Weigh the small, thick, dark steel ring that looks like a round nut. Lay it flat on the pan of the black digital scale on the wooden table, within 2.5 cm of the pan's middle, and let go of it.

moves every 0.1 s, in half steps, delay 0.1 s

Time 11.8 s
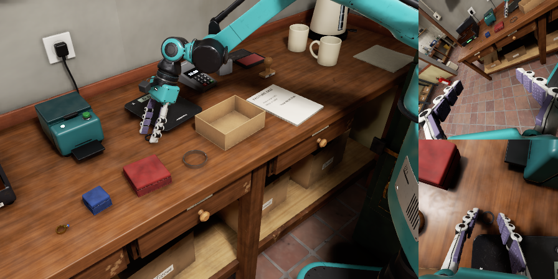C538 R450662467465589472438500578046e555550460 L563607290424547546564541565116e618501316

R500500500500500500490
R504500499500500500464
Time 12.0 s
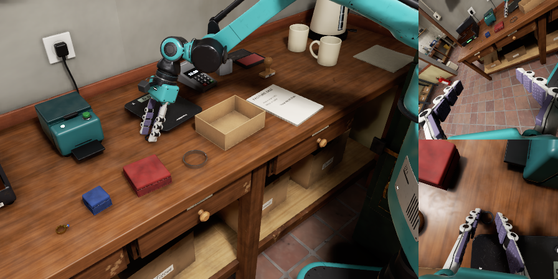C538 R449662467465589472438500578030e554550460 L563607290424547546564541565116e618501316

hold
hold
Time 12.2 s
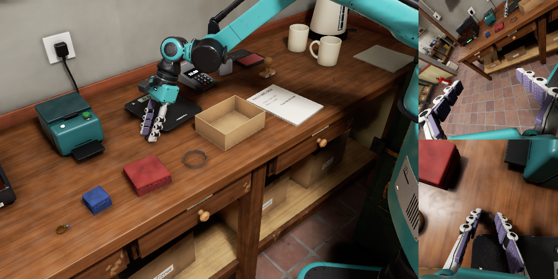C538 R450662467465589472438500578031e554550460 L563607290424547546564540565116e618501316

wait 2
R502496499
R503488501
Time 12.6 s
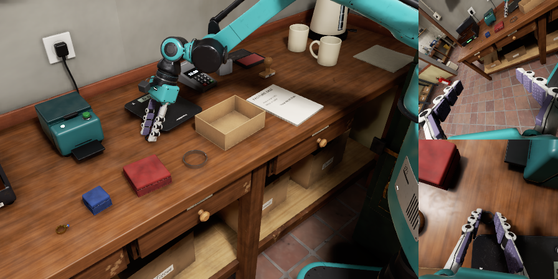C538 R450662467465589472438500578030e555550459 L563607290424547546564540565116e618501316

R503470503
R505448507
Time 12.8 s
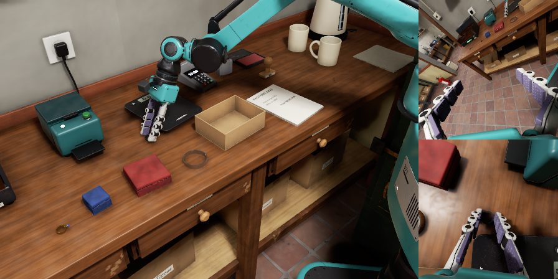C538 R450661467465589472438500578030e555549459 L563607290424547546564540565116e618501316

R506442511
R505448513
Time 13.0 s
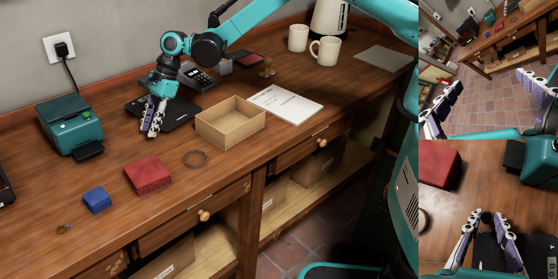C538 R450655468465590472438500578030e557545459 L563607290424547546564541565116e619501316

R505464513
hold
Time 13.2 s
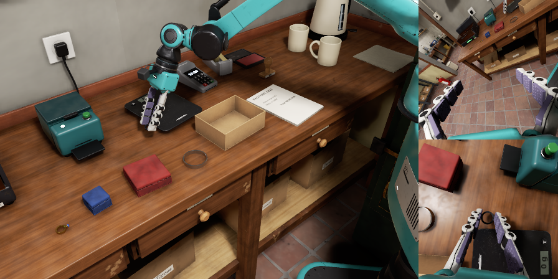C538 R450652468465590472438500578030e557544459 L563607290424547546564541565116e619501316

hold
hold
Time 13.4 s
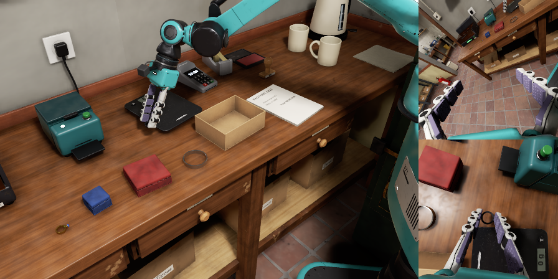C538 R450651469465589472438500578030e558543460 L563607290424547546564540565116e618501316

hold
R506492517500504500500
R513486536500506500500
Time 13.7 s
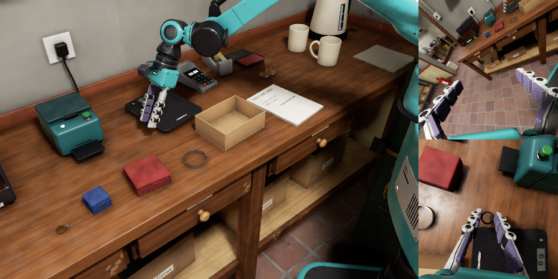C538 R450651469465589472438500578030e558543460 L563607290424547546564540565116e619501316

R520482561500510500500
R526484578500512500500
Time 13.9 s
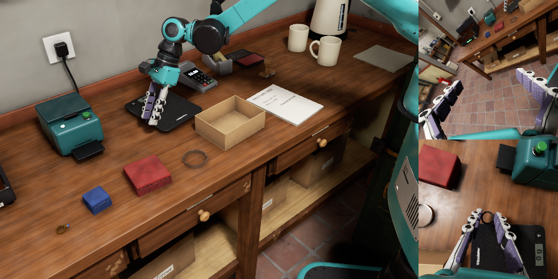C538 R452650474464590473441500580030e559541462 L563607290424547546564540565116e618501316

R529490594500514500500
R530500602501514502500
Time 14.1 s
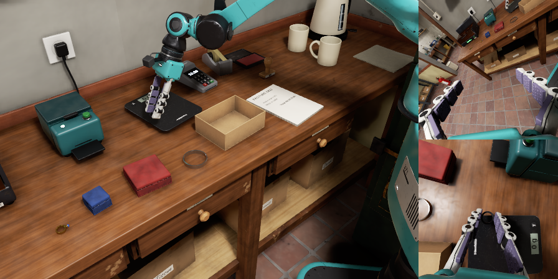C538 R454649480463589474443500582030e560541463 L563607290424547546564540565116e618501316

R528512592501514502500
R523524577500512500500
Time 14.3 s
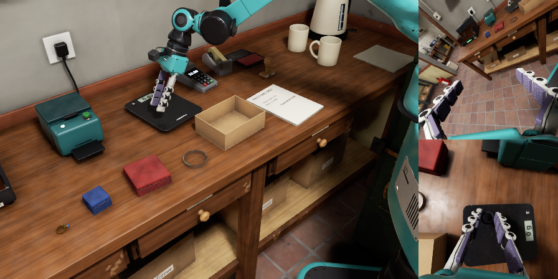C538 R456649489462589476447500585030e562541467 L563607290424547546564541565116e618501316

R516530552500510500500
R512532534500508500500
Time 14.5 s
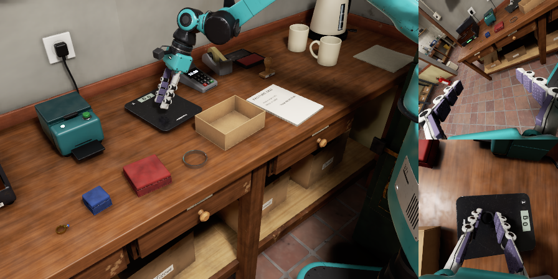C538 R458652495461589477450500586030e562542470 L563607290424547546564541565116e619501316

R508526516500506500500
R505518507
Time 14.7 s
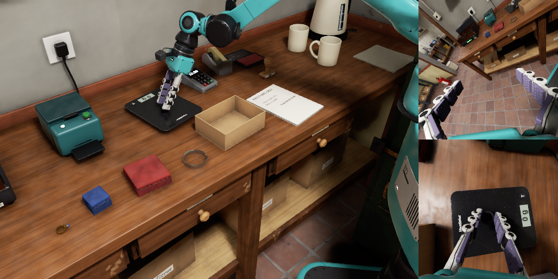C538 R459655498460589478452500588030e562544472 L563607290424547546564541565116e618501316

R503510503502502499500
R503504501
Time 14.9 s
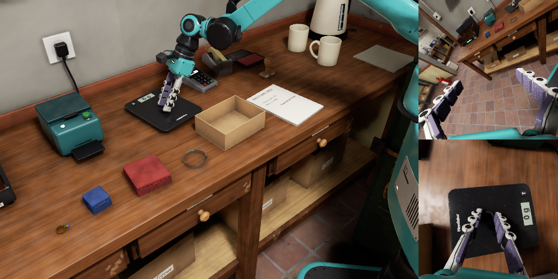C538 R459657499460589478453500588030e562546472 L563607290424547546564541565116e618501316

hold
hold
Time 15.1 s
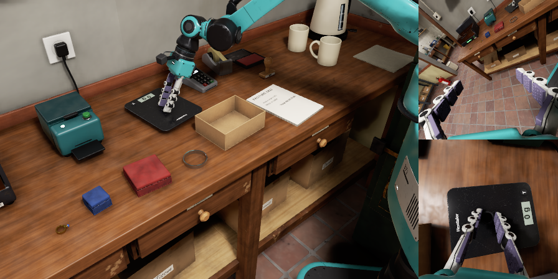C538 R459657499460589479453500588030e562546472 L563607290424547546564541565116e618501316

hold
hold
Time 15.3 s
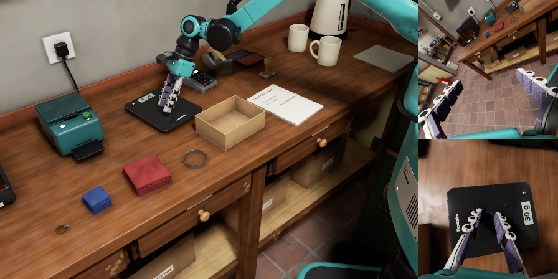C538 R459657499460589479453500588030e562546472 L563607290424547546564541565116e618501316

hold
R501498497
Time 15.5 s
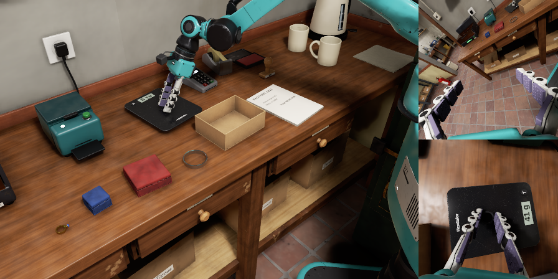C538 R459657499460589479453500588030e562546472 L563607290424547546564541565116e618501316

hold
hold
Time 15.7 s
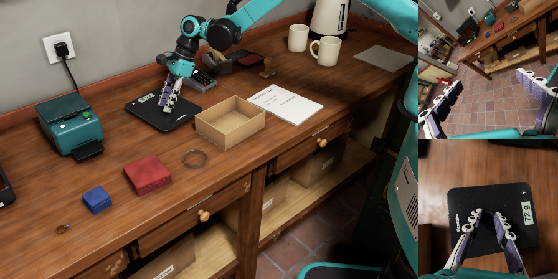C538 R459657499460589479453500588030e562546472 L563607290424547546564541565116e618501316

hold
R500498500498500501522
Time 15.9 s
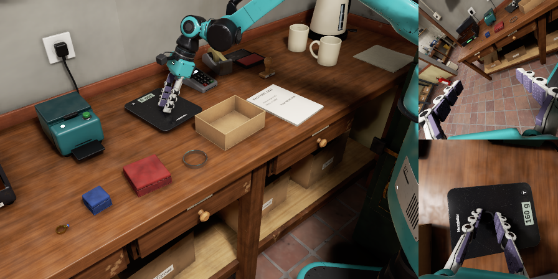C538 R459657498460589479453500588030e562546472 L563607290424547546564541565116e618501316

hold
hold
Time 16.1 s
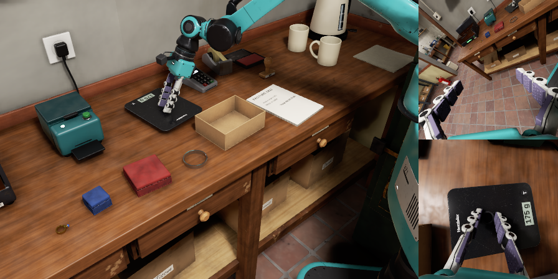C538 R459658498460589478453500588048e562546472 L563607290424547546564541565116e618501316

hold
R503494501
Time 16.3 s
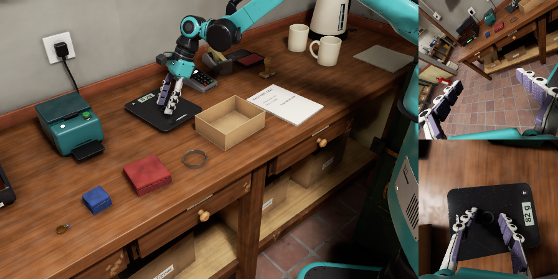C538 R459658498460589478453500588052e562546472 L563607290424547546564541565116e618501316

R504484501
R505472502500500500509
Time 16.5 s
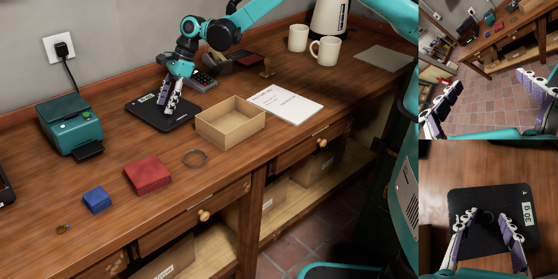C538 R459657498460589478453500588052e562546472 L563607290424547546564541565116e618501316

R510452503
R515432507500500500522
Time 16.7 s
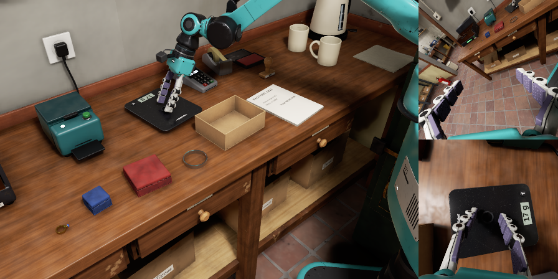C538 R459655499460589478453500588058e562545472 L563607290424547546564541565116e618501316

R523412511
R531400516501500502512
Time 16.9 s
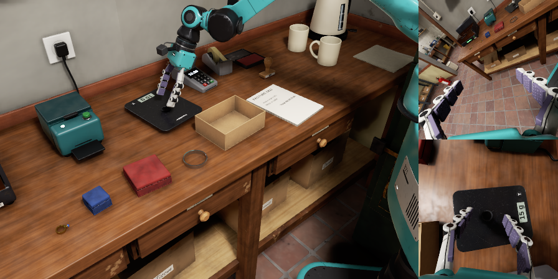C538 R460649499460589478453500588075e564541472 L563607290424547546564541565116e618501316

R536406517
R534418518
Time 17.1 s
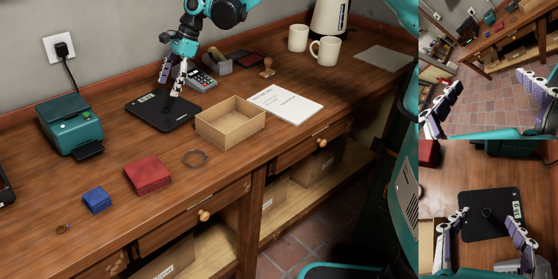C538 R463640501460589479453500588084e568535471 L563607290424547546564541565116e618501316

R528438513
R521454512
